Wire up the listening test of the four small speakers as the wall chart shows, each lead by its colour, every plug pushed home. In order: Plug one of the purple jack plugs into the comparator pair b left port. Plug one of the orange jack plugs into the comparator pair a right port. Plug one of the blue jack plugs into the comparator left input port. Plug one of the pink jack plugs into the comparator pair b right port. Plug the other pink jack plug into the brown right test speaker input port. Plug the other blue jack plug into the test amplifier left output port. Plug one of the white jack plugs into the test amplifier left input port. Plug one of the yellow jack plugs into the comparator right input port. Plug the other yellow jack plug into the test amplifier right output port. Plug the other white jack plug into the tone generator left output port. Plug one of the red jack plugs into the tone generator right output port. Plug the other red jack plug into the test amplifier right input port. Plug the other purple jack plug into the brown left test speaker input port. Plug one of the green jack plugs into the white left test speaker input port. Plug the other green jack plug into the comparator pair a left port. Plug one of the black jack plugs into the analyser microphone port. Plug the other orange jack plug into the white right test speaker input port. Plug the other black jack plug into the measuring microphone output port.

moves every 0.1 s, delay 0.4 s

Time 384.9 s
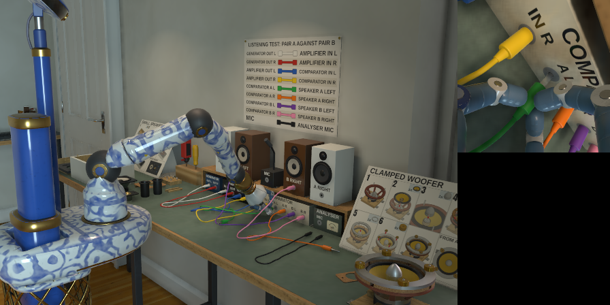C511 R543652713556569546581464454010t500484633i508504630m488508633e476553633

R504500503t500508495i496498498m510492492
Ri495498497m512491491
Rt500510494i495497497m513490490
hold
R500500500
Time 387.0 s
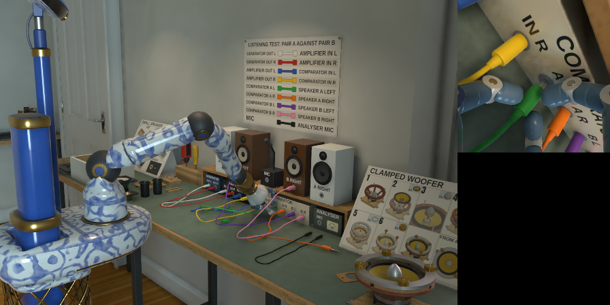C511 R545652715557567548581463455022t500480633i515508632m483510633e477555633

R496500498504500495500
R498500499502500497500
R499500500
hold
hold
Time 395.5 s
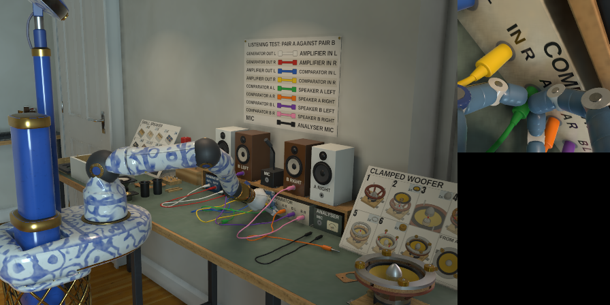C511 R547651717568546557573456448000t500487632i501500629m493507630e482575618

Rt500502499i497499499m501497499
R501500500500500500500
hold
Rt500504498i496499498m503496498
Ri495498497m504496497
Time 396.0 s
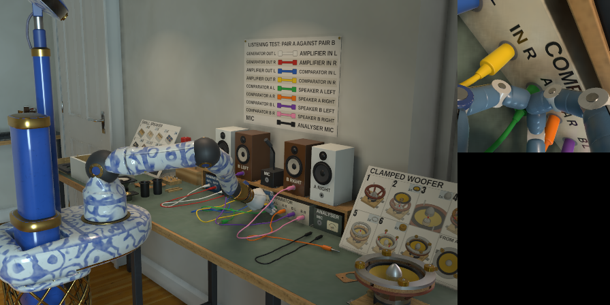C511 R546650716568546557573456448000t500488632i501500630m493507631e482574617

R500500500t500505498m505495497
Rt500505497i494498496m505495496
Rt500506496i493497495m506494495
Rt500507496i492497495m507494495
Ri492496494m508494494
Rt500505496i495498495m506495495
Rt500500498i504503499m500498498
Rt500495500i513509501m493502500
Rt500493501i516510502m492503501
Ri513508503
Rt500496501m494502502
Rt500497501m497501501
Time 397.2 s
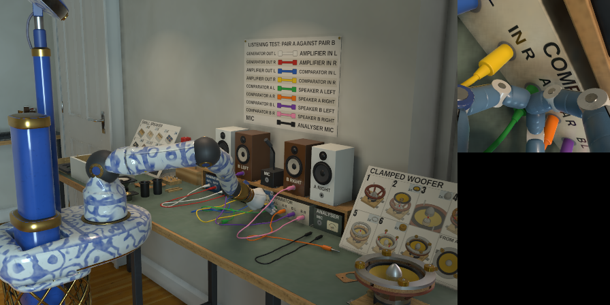C511 R547650716568546556573456448000t500488632i501500630m492507631e482574617

hold
R500502499
R500506498501500499500
R500508498502500498500m499500501
R501507499502500497500
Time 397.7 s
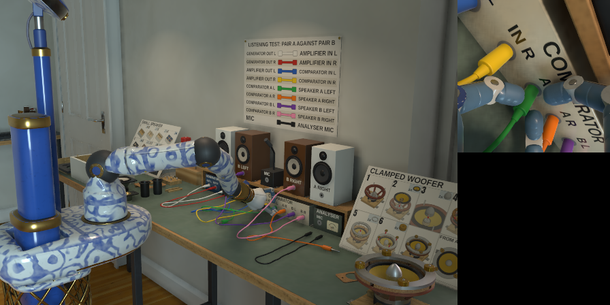C511 R547650716568546556573456448021t500481632i516509633m484510632e482574617

R501506499502500497500
R501504499502500497500m498500501
R501503500502500498500
hold
hold
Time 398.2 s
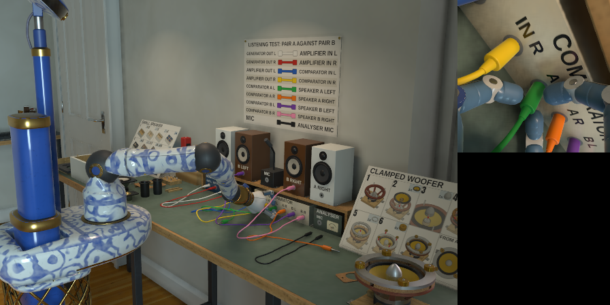C511 R547653716569543557572455447022t500480633i516509633m484510633e483578616

Rt500501500m499499500
hold
R501500500t500503500i498499500m502498500
Rt500505499i496498500m505497499
hold
Rt500505500i496498500m505498500
Rt500499500i499500500m505498500
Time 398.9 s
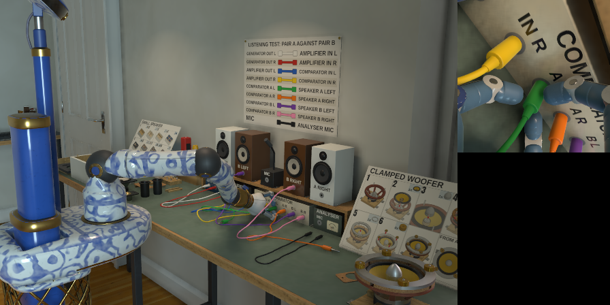C511 R547654715570541558571454447022t500481633i516509633m483509633e483582615

Rm505498500
Rt500504497i494496496m505497496
Rt500513492i484491488m515492487
Rt500520486i476486478m522488477
Rt500519486i476486477m522488478
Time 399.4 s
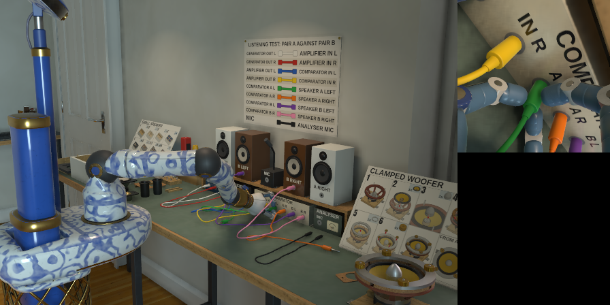C511 R547653715570541558571454446015t500483633i514508633m489506634e483582614

Rt500520485i474484475m523486476
hold
hold
hold
R499501499
R498501498
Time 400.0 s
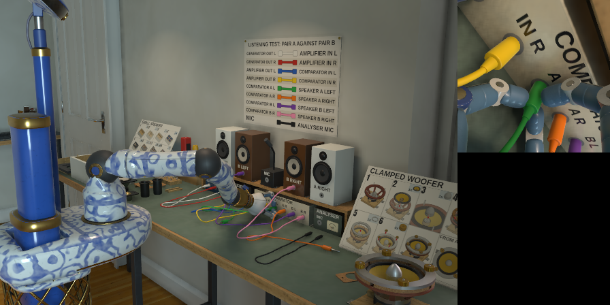C511 R547653716571540558571454446011t500486632i514509632m491506631e483582614

R497501497
R496501496
R495500495t500520484i473483473
R494500494
R494501495
R495501495m523485475
hold
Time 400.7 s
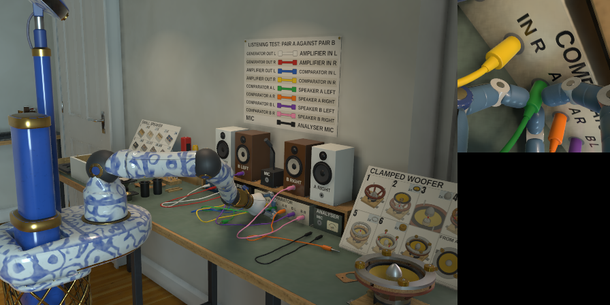C511 R547653715571540558571454446011t500487632i514509633m492506632e483582614

hold
hold
R496501497
R495501496
R494501495
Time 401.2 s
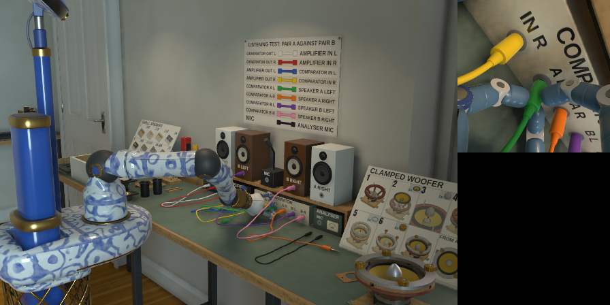C511 R546653714571540558570454446011t500486633i514508633m492507632e483582613

R494501494
R495501495
R497502497
hold
hold
hold
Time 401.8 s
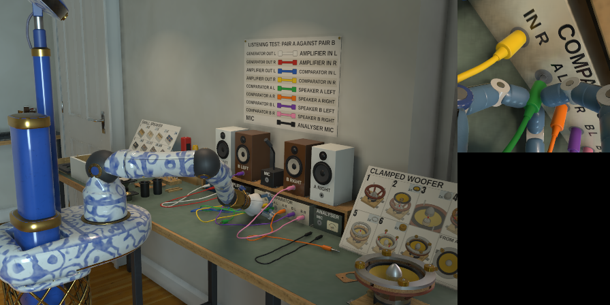C511 R544653713571540559570454446011t500487633i514508632m491507632e482582611

Ri473484476
hold
hold
hold
hold
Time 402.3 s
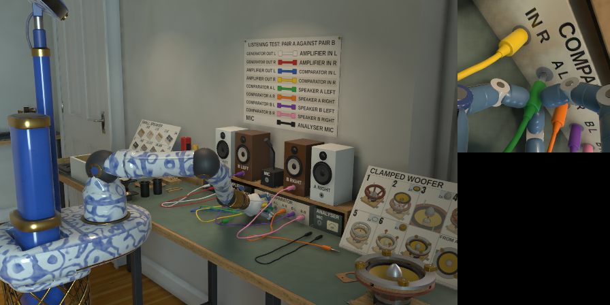C511 R543653712571540559570454446010t500487632i513508632m491507632e482581610

hold
hold
hold
hold
R501502501
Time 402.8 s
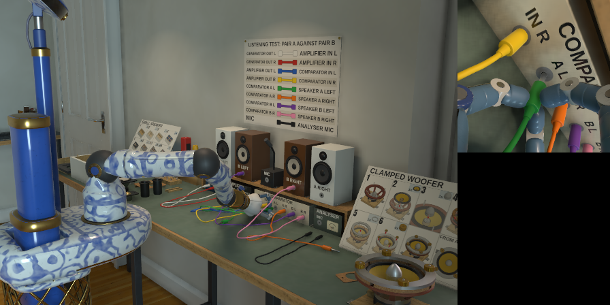C511 R543653712571540559570454446010t500487632i513508631m491507632e482581610

R502503502
R504503503
R505503504
R505503504
hold
R504503503
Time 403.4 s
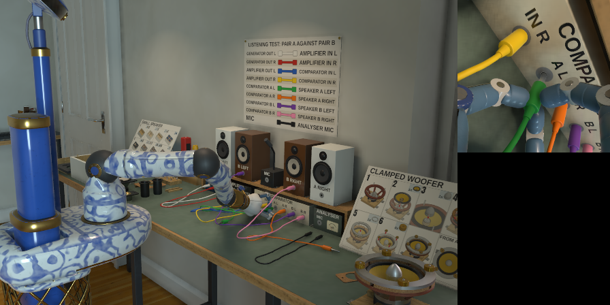C511 R543653712571540559570454446010t500487632i513508631m491506632e482581611

Rt500516489i479488484m519488482
Rt500506497i492495496m508495495
Rt500499500i499500500m501500500
Rt500499499i501500500m499500500
Rt500499499i501501500m499501499
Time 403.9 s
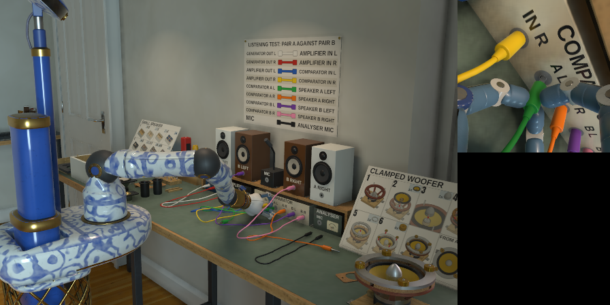C511 R544653713571540559570454446010t500486632i513508631m491506632e482582612

Rt500498499i502501500m499501499
Rt500497499i503502500m498501499
Rm498501499
Ri501500500m498501500
Ri499500500m496502500
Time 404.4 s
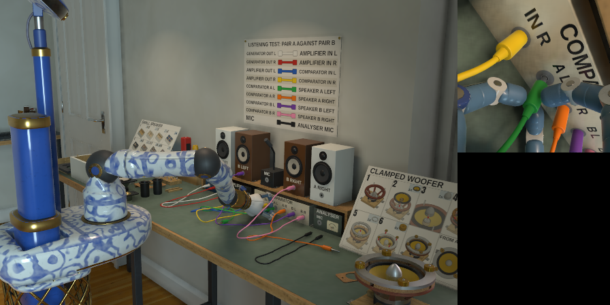C511 R545654713570540558571454446014t500484633i514508632m489507633e483582612

Ri499500501
R500500500498500503500m497501500
R501499501495500506500t500501501i500500501
R501498502493500509500
R501498502491501511500
R501498502492501510500
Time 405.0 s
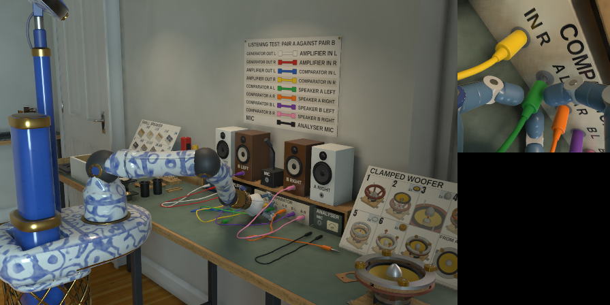C511 R545654713570541558571454446020t500481632i516509632m485509632e483581612

R501497502494500507500
hold
hold
hold
Rt500503499i498498500m502498500
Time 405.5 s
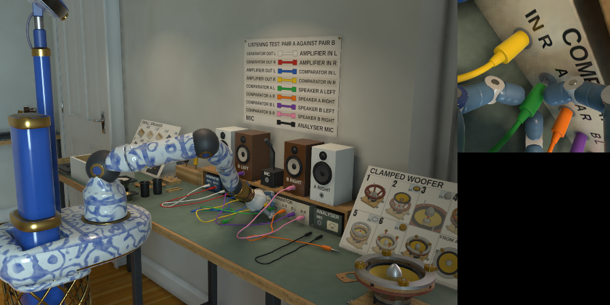C511 R545654714563557552577459451021t500482633i516509633m484510632e481566623

Rt500505499i496497500m504497500
Rt500505500
Rt500499500i499500500m504498500
Rt500502498i496498497m503499498
Rt500506495i491495493m508495494
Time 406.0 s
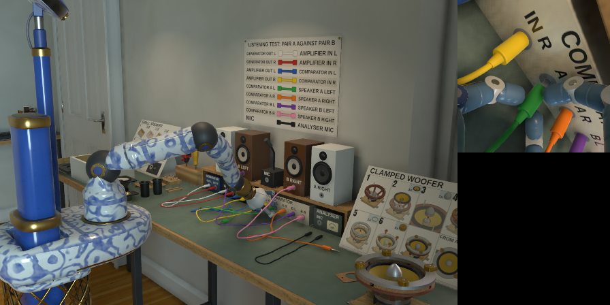C511 R545653714561561551579460453020t500482633i516509633m484510632e480563626

Rt500508494i489494492m510495492
R500500500t500507495m509495493
Rt500507496m509494493
R498500498t500508495i490494494m510493492
R496500497t500509495i489493494m512493491
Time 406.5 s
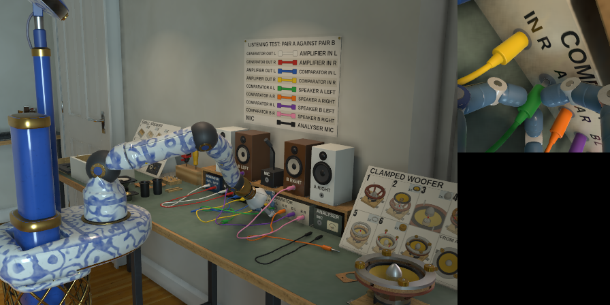C511 R545653714561561551579460453014t500485632i513508632m487507632e480563626

R493500495t500510493i489493493m512492490
R492500493i490494494e499498491
R491500492i492495496e499499490
R492500493e499498492
R494499495e499498494
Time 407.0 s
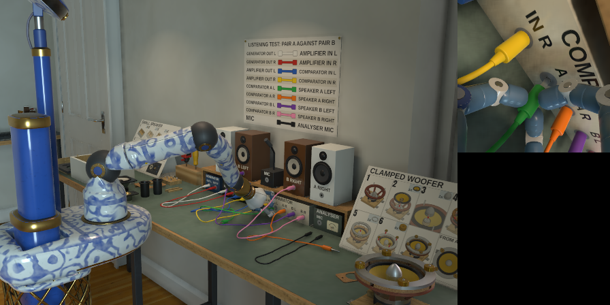C511 R544653714561560551579460452012t500485632i511507630m488508632e480563625

R495500496t500506496i497499500m507493494e499498496
Re500500498
Rt500507495m507492493
hold
hold
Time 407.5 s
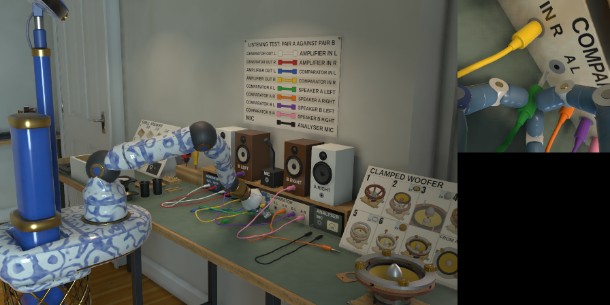C511 R540653710561561551579460452010t500486632i509505629m488508632e480562621

R499496499t500506495i499500500
R499493499t500506496m506492494
R496490498i500501501
R491486496
R485482493i501501501
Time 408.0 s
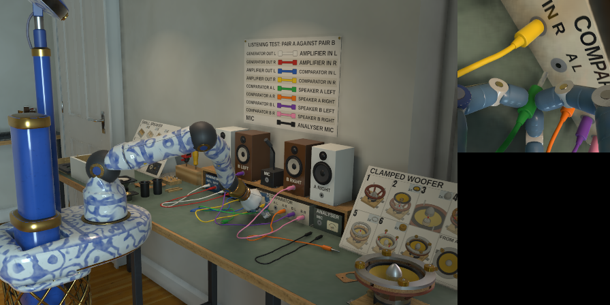C511 R540653710561561551579460453010t500485632i509505630m488508632e480562620

R480479490
R473476487501501499500t500507495i499499500m506491493e487478483
R467474486i497498499m507491493e485477480
R464474488501500499500t500508494i496497498m508490492e483476484
R461476491501500498500i497498498
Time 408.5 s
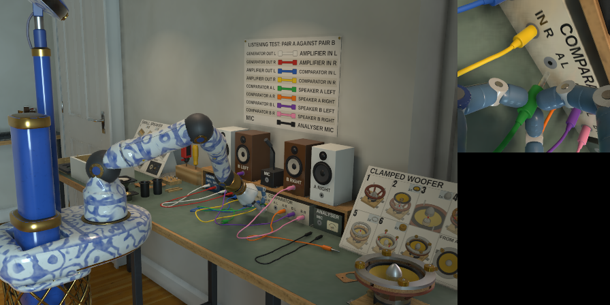C511 R534645707561561551579460453011t500485632i510506631m488508632e477555618

R459477497501500498500
R459477504m507491492
R460478511501500499500
R460478517501500498500e488481516
R462479523501500498500
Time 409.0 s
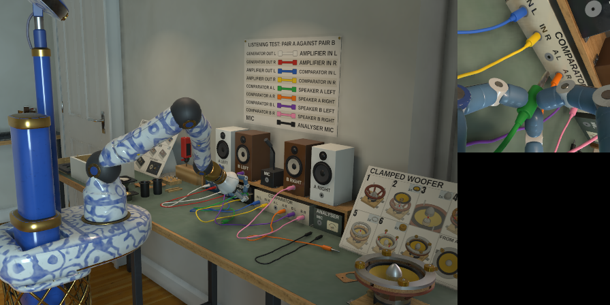C511 R515632701564558551577459451011t500485632i510506631m488507631e468542609

R463481528501500499500
R465484532501500499500t500507495i500499500m506491494
R468487535501500498500t500506496i502500501m505493495e496495536
R471489539501500498500e500502537
R474491541502500499500m506492495e500505540
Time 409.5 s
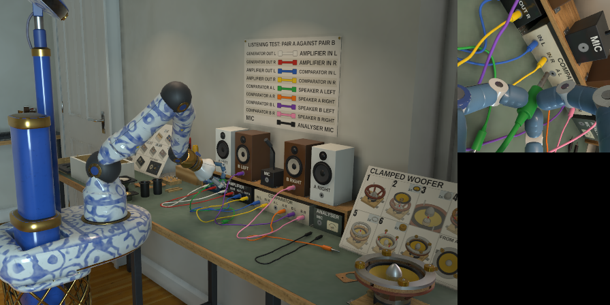C511 R494620710565555553576458450011t500485631i510506631m488507631e460530616

R477494544502500499500i500500501e501508542
R480497545501500498500e502513544
R486501545501500498500i498500500e502517542
R491505545t500507495i497499498m507491493e502520539
R498508544502500499500t500508495i496498497m508491493e503524536
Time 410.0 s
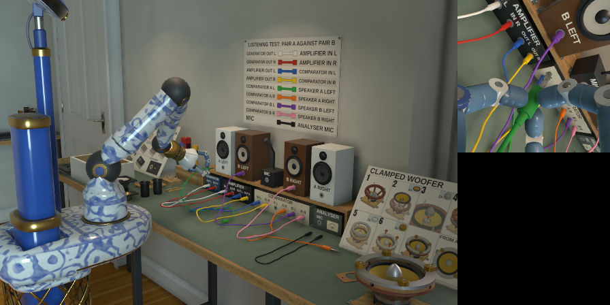C511 R477613731566552554575457449012t500485631i511506632m488508631e458528636

R505511543502500498500m508490493e503526533
R513514540e504527528
R517516536502499499500
R519515530502499499500
R518513526
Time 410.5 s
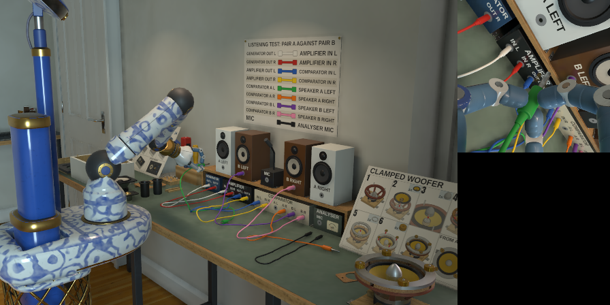C511 R473616755568549554573456447011t500485631i511506632m488507631e459538659

R516510520501499499500
R513507514
R510504508
R506502504
R503500501t500506497i501500501m505493496
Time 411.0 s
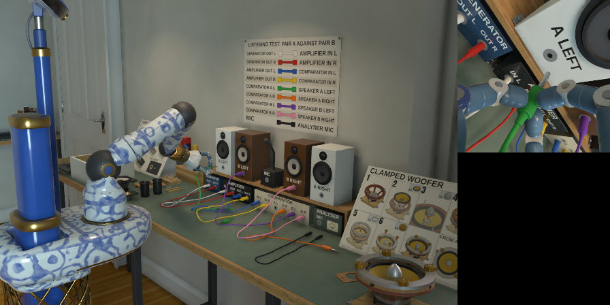C511 R481624773569547555572456447011t500485631i510506631m488507631e460551672

hold
Rt500506496m506492495
hold
R501499500
R501499501500500501500
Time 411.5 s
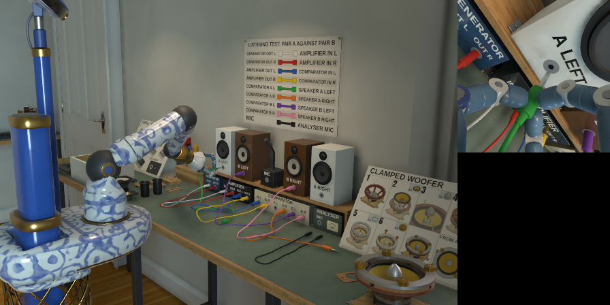C511 R485626776569547555572456447011t500485632i510506631m487507631e460555674

R502499501499500502500
R503499502497499503500
R503499503497499504500
R503499503498499503500
R504498503
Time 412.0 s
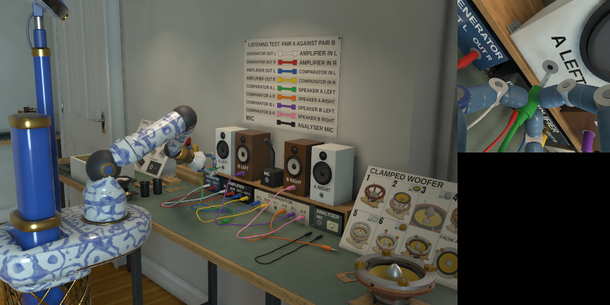C511 R485625777568547555573456447012t500485632i511506632m487507632e461555674

R504499503499499501500
R503500503i499500499
R504500502e503505500
R503499502i495497495m506493495
R503499502t500503498i498499498m503496497
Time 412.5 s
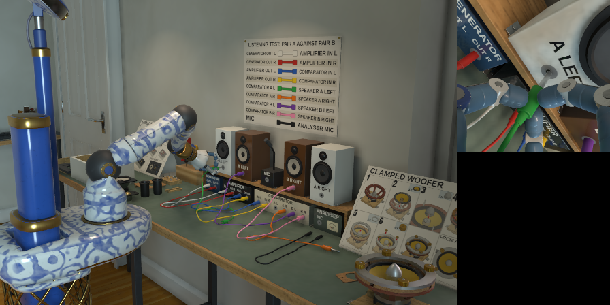C511 R487625778565552554576458450012t500485632i511506632m487507632e461554673

Ri500500499
R501500501t500504498m504495497
Rt500505497i499499500m505494496
R500500500i498499499m504495497
Rt500504498i499499500
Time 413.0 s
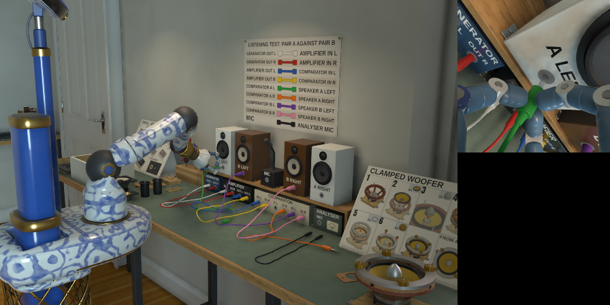C511 R489625780565553554576458451011t500485632i509506630m487508632e461555673

hold
R500500500500501500500t500505497i498499498m505494496
Ri497498498m506493496
R501500501
R502500502t500506497
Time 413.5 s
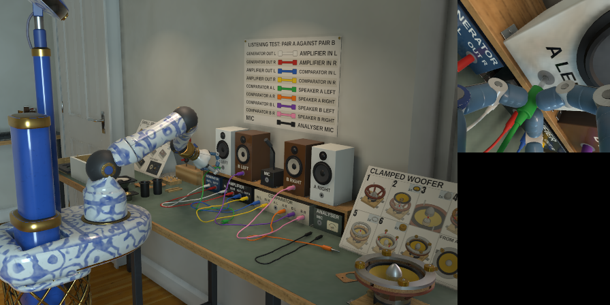C511 R489625780565553554576458451011t500485632i510506630m487508632e461555674

R503500503i497499498
R504500503t500507496i496498497m507493495
R505500503i495497497m508493494
R506499504t500508495i494497496m509492493
hold
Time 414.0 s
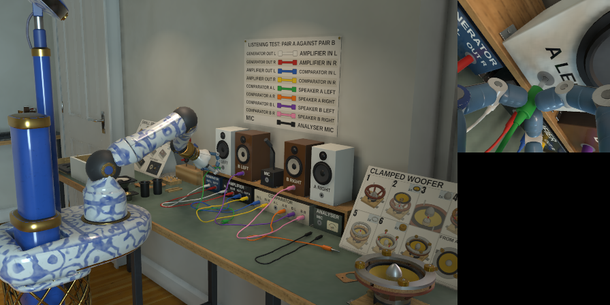C511 R489625780565553554576458450011t500485632i509505629m487507632e461556674

hold
hold
R501500501
hold
R500500500t500506496i496498498m507494495
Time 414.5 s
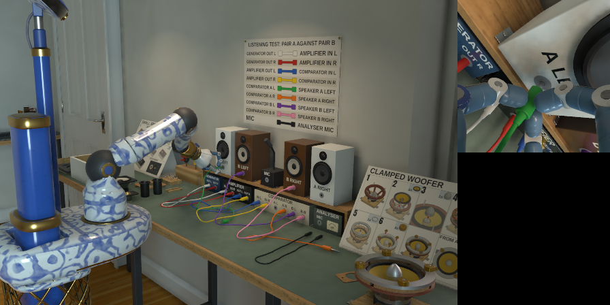C511 R490625781565553554576458450010t500485632i508505628m487507632e461556675

Rt500502499i499499500m503498499
Rt500499500i501500500m499500500
Rt500499500i501501500m499500500
Rt500498500i502501500m498501500
R500500500t500498499i503502500
Rt500498499m498501499
hold
Ri502501501m499500500
R498500498t500500501i504502503m499501501
R496499497i504502503
R494499495t500500501i504502503
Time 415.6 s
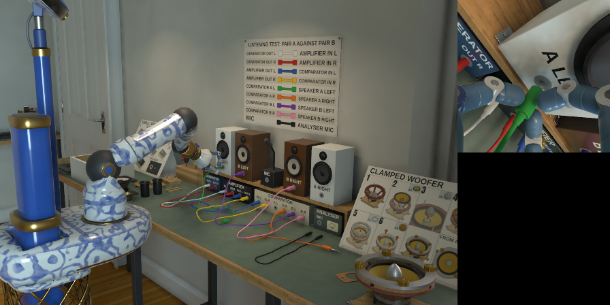C511 R490625781565553554576458450017t500481631i511507628m484508631e461556675

R493500494499500501500
R494500495i502501501
R496499496
R497500498
hold
hold
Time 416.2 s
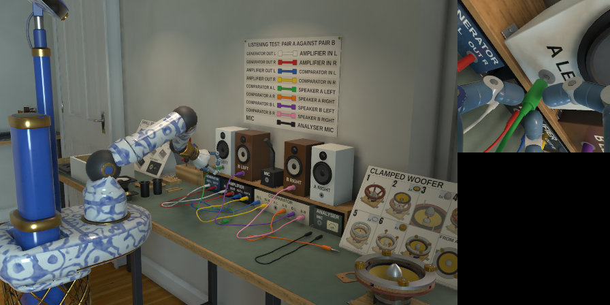C511 R488625779565554554576458450021t500481632i515509632m483509632e461555674

hold
R501499500
R502499501500500501500t500503500i498499500m502499500
Rt500505500i496498500m504498500
Rt500505500
Rt500504500i496498500m504498500
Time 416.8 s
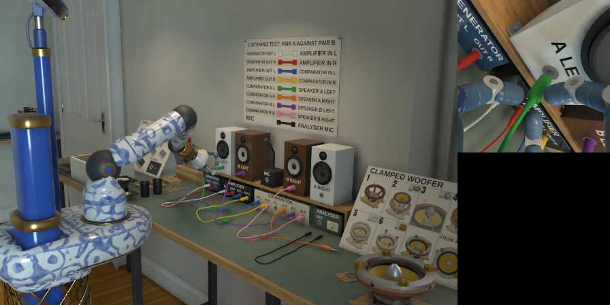C511 R487625778565554554576458450022t500481632i516510632m483509632e461554674

Rt500504500i496498500m504498500
Rt500504500i496498500m504498500
Rt500504500i496497500m504498500
Rt500499500i496497500m500499500
R501499500i496497500m500500499
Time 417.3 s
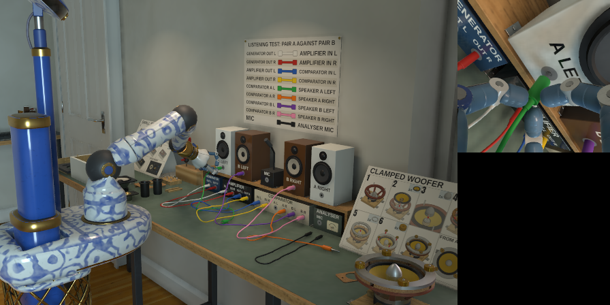C511 R487625779564555554576459450013t500486632i513508632m487507632e461554673

Rt500504497i496498497m506496496
hold
Ri497499497
R501499501t500505497i497498497m506496496
R503499502m507495495
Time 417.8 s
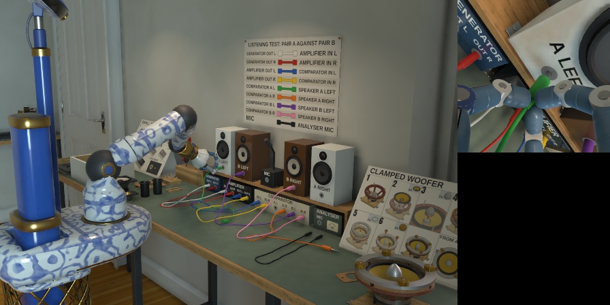C511 R487625778564555554576458450007t500488633i508504633m489506633e461554673

R505499504t500506496i497498497m508495494
R507499505i496498497m508494494
R509499506t500507496i497498498m509494494
R511500508i496498498m509493494
R512500509t500508496i496498498m510493494
R509500506
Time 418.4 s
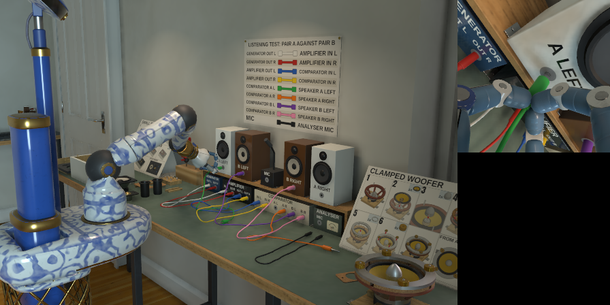C511 R487625779564555553576459451004t500488632i505503629m490507632e461554673

R507499505t500509495i496497496m511492492
hold
hold
R505499503t500510495i495497496m513492492
R503499501t500508496i496497497m510493494
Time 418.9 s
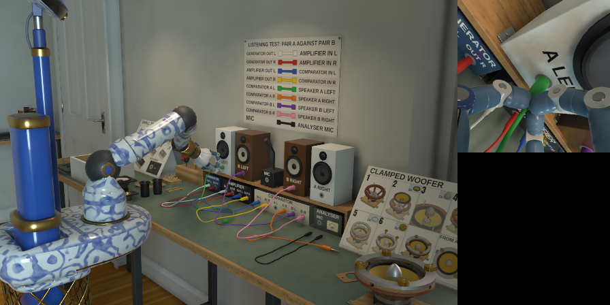C511 R489625781564555553577459451002t500489632i503502629m490507632e460555674

R502499501t500503499i499499499m504498498
R502500501t500499500i501500500m499500500
Rt500498500i501501500m499501500
Rt500497500i502501500m498501500
Rt500497500i503502500m497502500
Rt500494500i507504501m494503500
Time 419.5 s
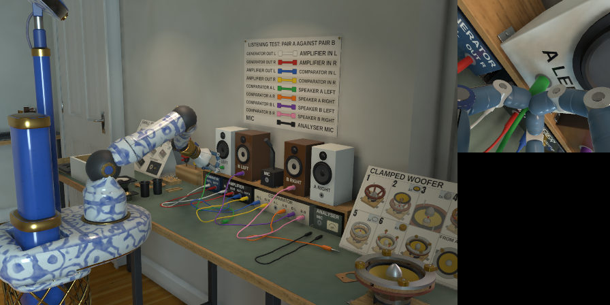C511 R489625781564555554576459451002t500489632i503502629m490507632e460555674

Rt500493500i510505502
Rt500496500i510505503m497501500
Rt500499501i507504503m499500501
hold
R499499499
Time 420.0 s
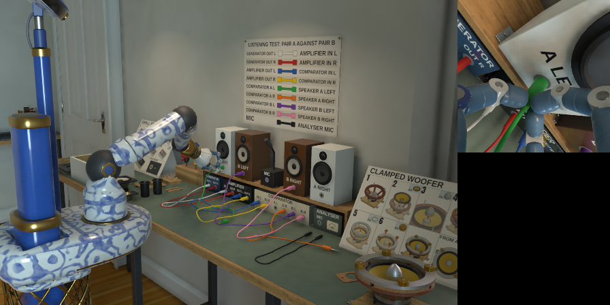C511 R490625781565555553576458450010t500485632i506504629m487509632e460555674

R498499498
R497497497
R496494497e501497496
R497495497
hold
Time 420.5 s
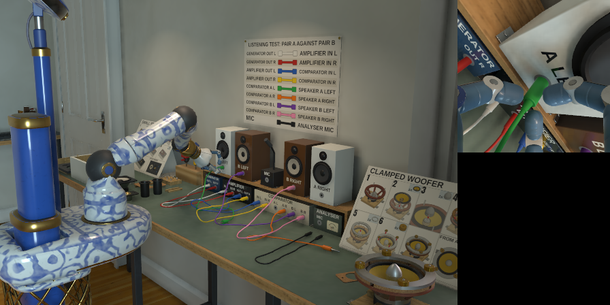C511 R490625781564555553576459450022t500481633i516509632m484510633e460555674

hold
hold
R499497499
R498493498
R495487496
